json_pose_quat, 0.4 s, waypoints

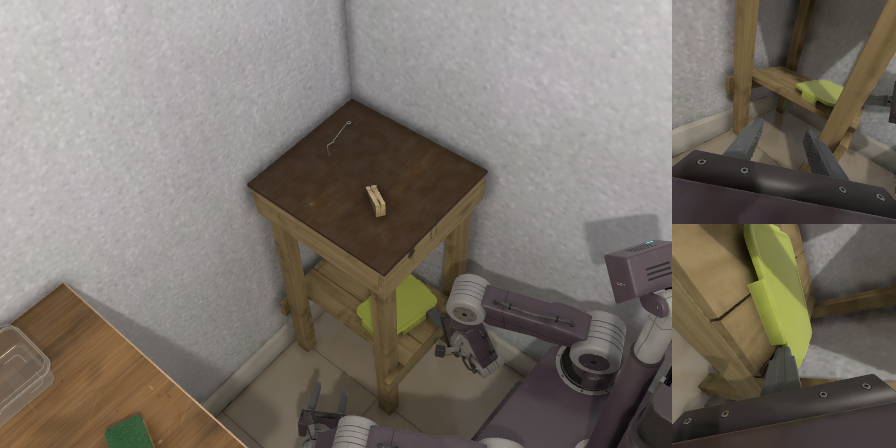R 498 -191 284, 85 -32 -41, 38 -14 91, 0. L 553 169 304, 51 -81 -31, -85 -53 0, 60. Camera -143 733 2053, 47 -43 -77, -74 -66 -8
{"right": {"position": [0.498, -0.191, 0.284], "rotation": [0.447, 0.689, 0.480, 0.309], "gripper": 0.000}, "left": {"position": [0.553, 0.169, 0.304], "rotation": [0.285, 0.707, -0.391, 0.515], "gripper": 0.060}}

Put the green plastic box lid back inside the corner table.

{"right": {"position": [0.548, -0.205, 0.284], "gripper": 0.002}}
